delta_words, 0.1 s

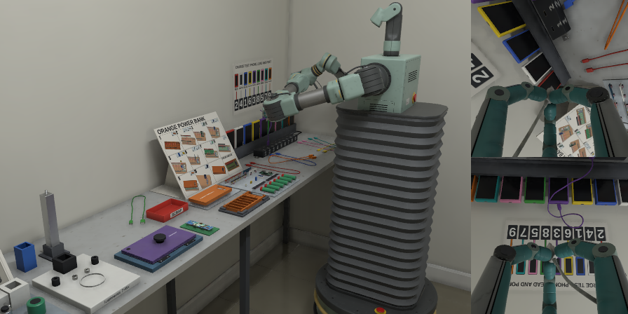R 297 352 2391, -67 60 43, -71 -38 -59, 10, tips 0 -5 132, 14 8 132, -14 8 132. L 153 457 2143, -55 76 35, 64 65 -41, 7, tips 0 8 131, 12 -6 132, -12 -6 133. Base. Camera 679, 0 29 96, 100 0 0

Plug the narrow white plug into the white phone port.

R left 11 down 59 near 17 tipnear 18 cw 13 tipright 1 close 10t499507495i472493477m528493474 L left 10 down 1 away 6 tipnear 1 tipright 2 close 1t500488491i475511477m526510476 B500500500
